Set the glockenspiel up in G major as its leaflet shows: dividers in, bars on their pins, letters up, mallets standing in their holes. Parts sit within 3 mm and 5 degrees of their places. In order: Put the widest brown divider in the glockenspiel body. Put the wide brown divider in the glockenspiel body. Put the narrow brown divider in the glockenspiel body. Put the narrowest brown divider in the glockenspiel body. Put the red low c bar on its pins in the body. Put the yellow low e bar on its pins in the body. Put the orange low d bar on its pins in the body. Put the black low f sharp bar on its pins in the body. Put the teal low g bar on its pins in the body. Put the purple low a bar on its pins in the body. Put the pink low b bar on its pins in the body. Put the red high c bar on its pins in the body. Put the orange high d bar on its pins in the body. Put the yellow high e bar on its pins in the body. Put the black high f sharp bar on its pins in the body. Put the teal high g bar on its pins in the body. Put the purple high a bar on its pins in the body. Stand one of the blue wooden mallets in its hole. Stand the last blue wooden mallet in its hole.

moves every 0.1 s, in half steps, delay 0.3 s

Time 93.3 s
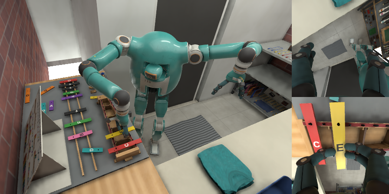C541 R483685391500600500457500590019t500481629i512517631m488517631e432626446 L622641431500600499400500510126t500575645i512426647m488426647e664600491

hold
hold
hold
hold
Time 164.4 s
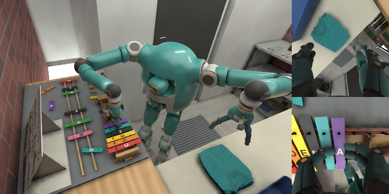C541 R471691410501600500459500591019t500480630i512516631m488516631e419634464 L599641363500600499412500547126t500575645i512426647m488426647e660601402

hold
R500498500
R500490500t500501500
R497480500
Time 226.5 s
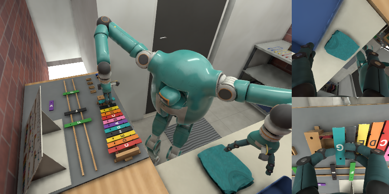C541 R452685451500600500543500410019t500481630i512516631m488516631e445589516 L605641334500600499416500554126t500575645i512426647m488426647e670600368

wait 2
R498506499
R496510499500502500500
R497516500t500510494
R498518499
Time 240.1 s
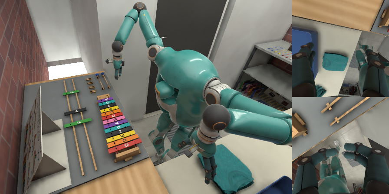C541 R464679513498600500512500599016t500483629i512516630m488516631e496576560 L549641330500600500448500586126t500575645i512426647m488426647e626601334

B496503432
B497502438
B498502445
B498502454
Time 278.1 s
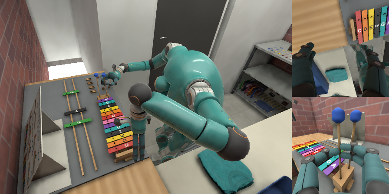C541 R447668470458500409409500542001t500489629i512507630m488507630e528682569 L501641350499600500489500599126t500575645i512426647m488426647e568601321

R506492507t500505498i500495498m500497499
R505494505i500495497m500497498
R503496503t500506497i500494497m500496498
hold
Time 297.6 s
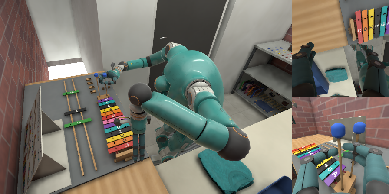C541 R445662465457500410410500543007t500488629i512512631m488512631e522676571 L501641350499600500489500599126t500575645i512426647m488426647e568601321

Rt500504500m500496500
Rt500500499i500499499m500499499
R501500502t500502498i500497498m500498498
R501500504t500504497i500496497m500496498
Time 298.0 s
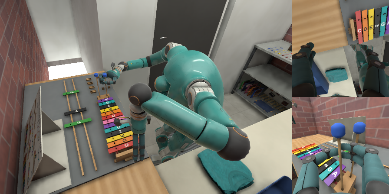C541 R446662465457500410410500543000t500491630i512506631m488507631e522676571 L501641350499600500489500599126t500575645i512426647m488426647e568601321

R502500506t500505497i500495497m500495498
R502500506i500496498
R501500504t500500501i500499500m500500501
R501498504i500500501
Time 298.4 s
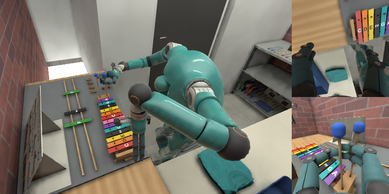C541 R446662466457500410410500543000t500494628i512503630m488504629e522676571 L501641350499600500489500599126t500575645i512426647m488426647e568601321

R502498506
R502500506
R502502506
hold
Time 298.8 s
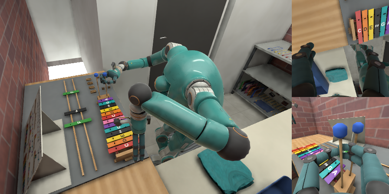C541 R446662467457500410410500543000t500494629i512503630m488503630e523676571 L501641350499600500489500599126t500575645i512426647m488426647e568601321

R501500504
R501498504
hold
R501500502
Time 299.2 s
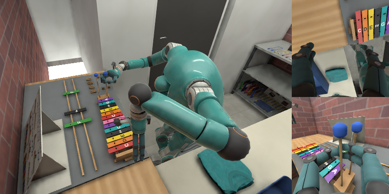C541 R446662468457500410410500543000t500494629i512503631m488503630e524676572 L501641350499600500489500599126t500575645i512426647m488426647e568601321

hold
hold
hold
hold
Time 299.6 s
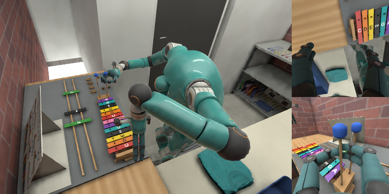C541 R446662468457500410410500543000t500494629i512503631m488503630e524676572 L501641350499600500489500599126t500575645i512426647m488426647e568601321

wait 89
R498500499
R497500497
Rt500498500i500503500m500503500
Rt500491500i500510500m500510500
Rt500487502i500513500m500513500
Rt500489501i500513500m500512500
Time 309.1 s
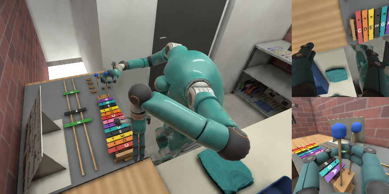C541 R446662468457500409409500543000t500494629i512503631m488504630e524676572 L501641350499600500489500599126t500575645i512426647m488426647e568601321

Rt500494500m500508500
hold
hold
hold
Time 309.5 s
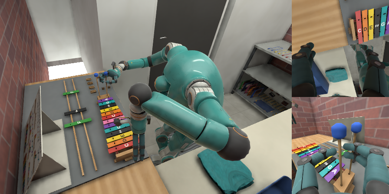C541 R446662468457500410410500543017t500482630i512516631m488516630e524676572 L501641350499600500489500599126t500575645i512426647m488426647e568601321

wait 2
R504500507
R509500518
R514500529
R518500537
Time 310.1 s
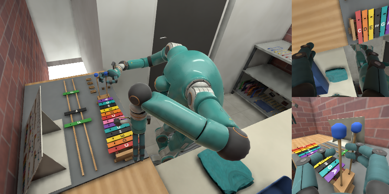C541 R446662468457500410410500543021t500481629i512519631m488518630e524676572 L501641350499600500489500599126t500575645i512426647m488426647e568601321

R515500533
R510500522
R505500511
hold
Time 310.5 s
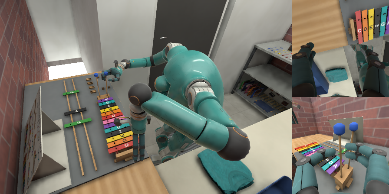C541 R449662475457500410410500543021t500481629i512519631m488518630e530677574 L501641350499600500489500599126t500575645i512426647m488426647e568601321

hold
Rt500506500i500496500m500496500
Rt500507500i500495500m500495500
Ri500495500
Rt500504500i500495500m500495500
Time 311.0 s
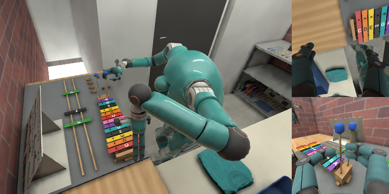C541 R450662477457500410410500543021t500481629i512519631m488518630e533677575 L501641350499600500489500599126t500575645i512426647m488426647e568601321

Ri500495500m500495500
Rt500502500i500495500m500495500
Rt500503500i500495500m500495500
Rt500504500i500495500m500495500
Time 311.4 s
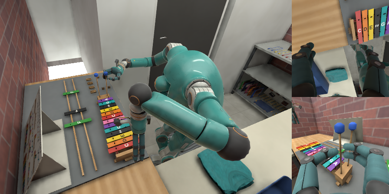C541 R450662477457500410410500543009t500487630i512513631m488514630e533677575 L501641350499600500489500599126t500575645i512426647m488426647e568601321

Rt500504500i500495500m500495500
Rt500504500
R499500498t500501499i500499499m500499499
R498500494t500503498i500497499m500498499
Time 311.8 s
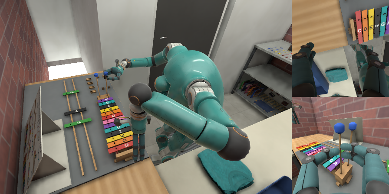C541 R450662477457500410410500543000t500490630i512508631m488508631e533677575 L501641350499600500489500599126t500575645i512426647m488426647e568601321

R495500491t500505497i500496498m500496498
R493500489t500505497i500495498m500495498
R492500488t500503498i500497499m500497499
R495500489t500500499i500499500m500499500
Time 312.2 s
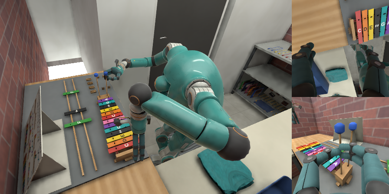C541 R450662476457500410410500543000t500493629i512505630m488505630e532677575 L501641350499600500489500599126t500575645i512426647m488426647e568601321

R496500493t500500501
R498500494t500501500
R499500496t500501500
R499500498
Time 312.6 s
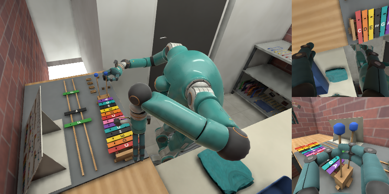C541 R449662474457500409409500543000t500495628i512503630m488503630e530677574 L501641350499600500489500599126t500575645i512426647m488426647e568601321

hold
hold
Rt500503498i500498499m500498499
Rt500504497i500497498m500497498
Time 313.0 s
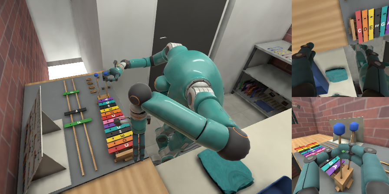C541 R448662473457500410410500543000t500494629i512503630m488503630e529677574 L501641350499600500489500599126t500575645i512426647m488426647e568601321

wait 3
Rt500504498i500497498m500497499
hold
Rt500502499i500498499m500498499
Rt500500501i500500501m500500501
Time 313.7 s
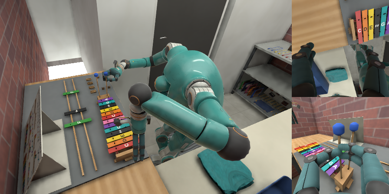C541 R448662473457500410410500543000t500495628i512503630m488503630e529677574 L501641350499600500489500599126t500575645i512426647m488426647e568601321

Ri500500501m500500501
Rm500499500
Ri500500499m500500499
hold
Rt500501499
hold
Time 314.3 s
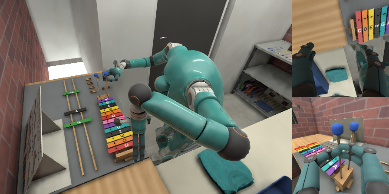C541 R448662473457500410410500543000t500494630i512503631m488503631e529677574 L501641350499600500489500599126t500575645i512426647m488426647e568601321

Rt500501499i500499499
Rm500499499
hold
hold
hold
Rm500499500
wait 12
R498500499
hold
R498500499
R498500499
R498500499
R498500499
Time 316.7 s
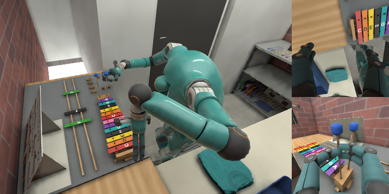C541 R448662473457500410410500543000t500495629i512504630m488504630e529677574 L501641350499600500489500599126t500575645i512426647m488426647e568601321

hold
R499500498
R498500499
hold
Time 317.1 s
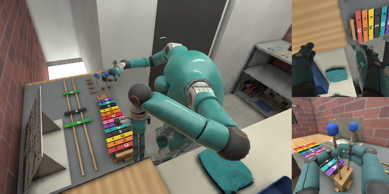C541 R448662473457500410410500543000t500495629i512504630m488504630e528677573 L501641350499600500489500599126t500575645i512426647m488426647e568601321

hold
hold
hold
hold
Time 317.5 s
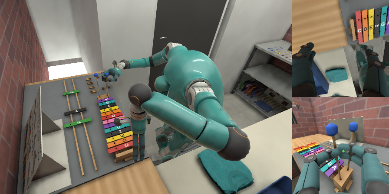C541 R447662472457500410410500543000t500495629i512504630m488504630e528677573 L501641350499600500489500599126t500575645i512426647m488426647e568601321

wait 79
R504500505
R507500511
R512500522
R515500531
R516500537
R516500535
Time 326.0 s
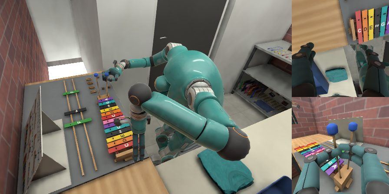C541 R448662474457500410410500543000t500495629i512504630m488504630e529677574 L501641350499600500489500599126t500575645i512426647m488426647e568601321

R511500526
R509500516
hold
R501500502
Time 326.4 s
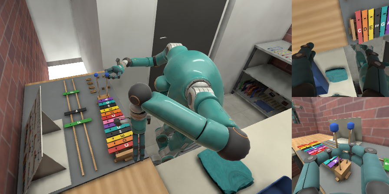C541 R452662482457500410410500543000t500495629i512504630m488504630e536678576 L501641350499600500489500599126t500575645i512426647m488426647e568601321

hold
hold
hold
hold
Rt500499502i500501502m500501502
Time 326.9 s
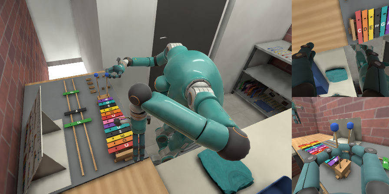C541 R452662483457500410410500543000t500495629i512504630m488504630e538678577 L501641350499600500489500599126t500575645i512426647m488426647e568601321

Rt500488511i500513511m500513511
Rt500464520i500532520m500536519
Rt500445517i500557517m500549518
Rt500446507i500552507m500557506
Rt500463498i500535499
Ri500520495m500523495
Rt500492498i500512497m500509497
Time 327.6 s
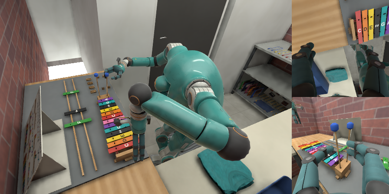C541 R452662483457500410410500543051t500465648i512533650m488533649e538678577 L501641350499600500489500599126t500575645i512426647m488426647e568601321

Rt500496499
Rt500496499
R500498500502498499500t500509500i500492500m500493500
R500496500506498498500t500511500i500488500m500488500
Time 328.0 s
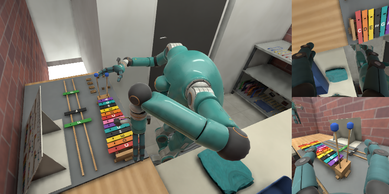C541 R452662483457499410410500543126t500428647i512571648m488572647e538678577 L501641350499600500489500599126t500575645i512426647m488426647e568601321

R500490500510500497500t500511499
R502480499515500494500t500508499i500490499m500490499e473430545
R502472499522498490500t500507499i500489499m500490499
R502468499528498488500t500506500i500489500m500489500
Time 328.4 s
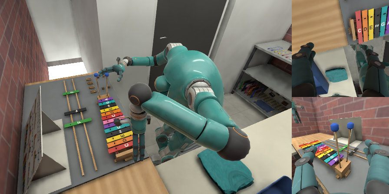C541 R452662483458502409409500542117t500433647i512567647m488567647e537676578 L501641350499600500489500599126t500575645i512426647m488426647e568601321

R502462501532498487500t500506500i500488500m500488500
R502460501534498487500t500506500i500487500m500487500
R502462501534500487500t500507500i500488500m500488500
R501462504534500487500t500508500i500488500m500488500
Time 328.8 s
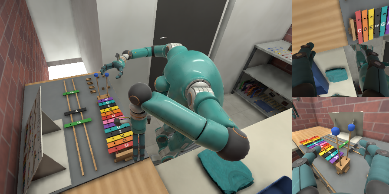C541 R453657483459518410409499541095t500442646i512554646m488554646e529656588 L501641350499600500489500599126t500575645i512426647m488426647e568601321

R499462502533500485500t500509500i500488500m500488500
R496464501533500485500t500509500i500488500m500488500
R494466500534498487500t500509500i500488500m500488500
R491470496534498487500t500509500i500495500m500495500
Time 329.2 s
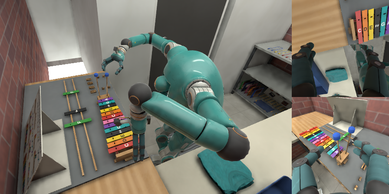C541 R453648484463544418408498540073t500450646i512540647m488540647e520632590 L501641350499600500489500599126t500575645i512426647m488426647e568601321

R488476493534500487500t500512500i500495500m500495500
R485478490534500487500t500512500i500497500m500497500
R482482486534498487500i500499500m500499500
R479486485534498487500t500503499i500495499m500495499
